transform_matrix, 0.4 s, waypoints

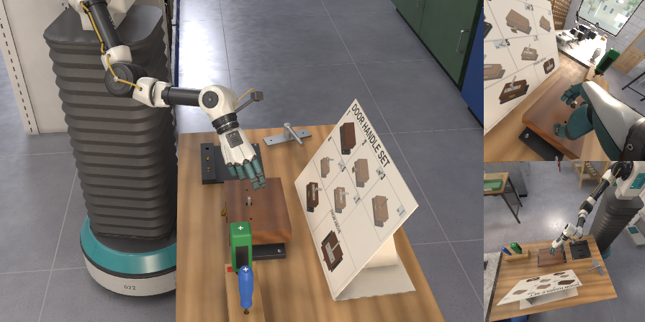R 543 -600 111, 29 0 -96, 38 -92 12, 51, tips 15 16 124, 23 82 126, 6 81 125, -10 40 66, -21 39 60. Base. Camera 671 -1725 1010, -11 79 -60, 99 13 -1
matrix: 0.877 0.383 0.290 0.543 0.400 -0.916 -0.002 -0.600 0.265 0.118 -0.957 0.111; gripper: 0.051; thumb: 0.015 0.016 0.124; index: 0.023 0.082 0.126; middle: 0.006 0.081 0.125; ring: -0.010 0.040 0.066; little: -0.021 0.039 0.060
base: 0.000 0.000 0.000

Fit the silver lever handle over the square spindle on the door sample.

matrix: 0.650 0.727 0.220 0.560 0.751 -0.659 -0.040 -0.509 0.116 0.191 -0.975 0.109; gripper: 0.039; thumb: 0.015 0.020 0.124; index: 0.024 0.074 0.126; middle: 0.006 0.074 0.125; little: -0.022 0.039 0.059
